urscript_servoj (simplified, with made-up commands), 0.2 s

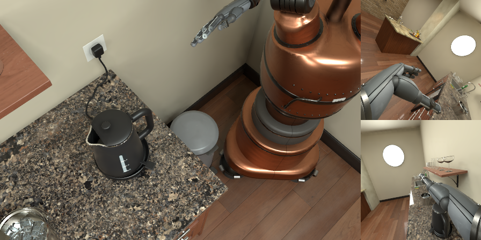R joints 25 -37 -2 147 25 -15 22, 335 -374 494, 87 14 -47, 24 -96 17, 29, tips 57 80 66, 22 117 85, 3 125 89, -14 119 85. L joints 3 19 -6 128 -62 -48 116, 499 77 391, 21 -98 -6, -94 -22 25, 81, tips 13 10 103, 18 -89 104, 3 -89 105, -11 -90 102. Torso joints 297. Camera 881 -470 1171, -46 -1 -89, -5 100 1
right: servoj([0.4308, -0.6543, -0.0333, 2.5599, 0.4379, -0.2584, 0.3781])
right: rq_move(164)
right: set_thumb([0.057, 0.080, 0.066])
right: set_index([0.022, 0.117, 0.085])
right: set_middle([0.003, 0.125, 0.089])
right: set_ring([-0.014, 0.119, 0.085])
left: servoj([0.0455, 0.3371, -0.1050, 2.2390, -1.0900, -0.8317, 2.0243])
left: rq_move(0)
left: set_thumb([0.013, 0.010, 0.103])
left: set_index([0.018, -0.089, 0.104])
left: set_middle([0.003, -0.089, 0.105])
left: set_ring([-0.011, -0.090, 0.102])
set_torso([0.297])

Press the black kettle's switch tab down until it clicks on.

right: servoj([0.4298, -0.6530, -0.0339, 2.5603, 0.4374, -0.2600, 0.3785])
right: rq_move(188)
right: set_thumb([0.050, 0.081, 0.067])
right: set_index([0.019, 0.107, 0.093])
right: set_middle([0.003, 0.114, 0.096])
right: set_ring([-0.014, 0.116, 0.087])
left: servoj([0.0458, 0.3383, -0.1051, 2.2386, -1.0897, -0.8322, 2.0237])
